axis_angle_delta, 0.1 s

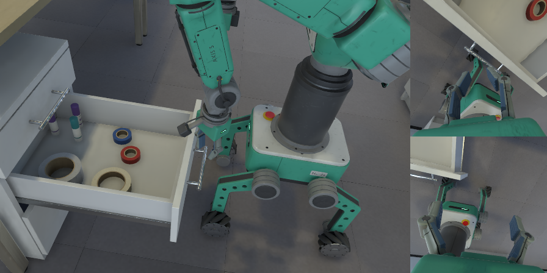R 316 -86 605, 0 0 -100, 0 -100 0, 116. L 298 231 491, 4 -7 -100, 77 -63 7, 34. Base. Camera 296 821 1136, 1 -70 -71, -99 -13 10

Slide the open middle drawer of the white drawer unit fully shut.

right position: 0.0 0.0 0.0
left position: -2.3 -1.3 -3.5; rotation: -0.18 -0.46 0.87 10.9
base: 0.0 0.0 0.0
